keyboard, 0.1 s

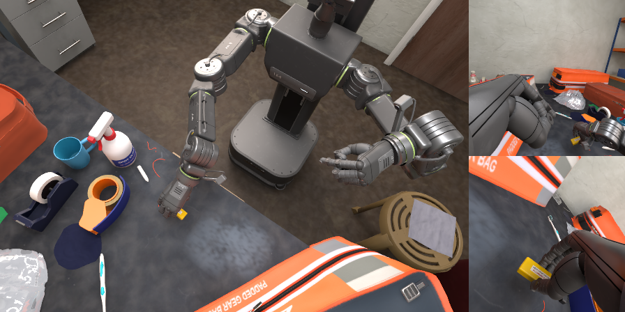R -101 758 198, -20 97 -10, -48 -19 -86, 18, tips 14 18 105, 17 48 106, 3 48 106, -10 48 102, -23 44 91. L 219 462 226, -80 56 23, 45 30 84, 0, tips 18 -37 68, 14 -40 104, 5 -37 63, -9 -34 56, -19 -32 51. Camera 819, 8 89 44, 100 -9 0

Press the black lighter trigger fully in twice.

R> d4 r10 s1 i1 q1 j6 x15 thumb 1 4 -3 index 0 -2 -2 middle 0 -2 -1 L> a27 f7 w1 k3 q2 l4
